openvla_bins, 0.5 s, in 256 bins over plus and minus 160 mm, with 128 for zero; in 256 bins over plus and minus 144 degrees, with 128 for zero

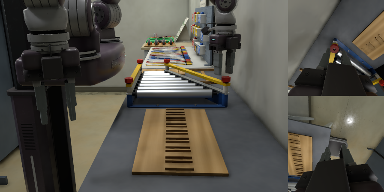R -163 35 533, 3 96 28, -95 11 -29, 40. L 273 -87 963, 3 96 28, -91 14 -38, 38. Base. Camera 325, -3 -96 -28

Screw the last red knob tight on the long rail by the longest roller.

127 128 128 128 128 128 109 89 81 130 128 128 128 162 128 128 128
